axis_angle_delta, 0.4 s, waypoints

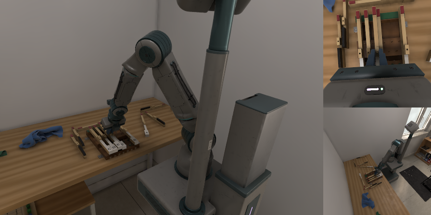R 496 180 81, 52 -1 -85, -1 -100 0, 11. Base. Camera -376 561 649, 70 -58 -41, -62 -78 5

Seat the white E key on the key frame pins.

position: 0.0 0.0 -0.2; gripper: 0.0
base: 0.0 0.0 0.0
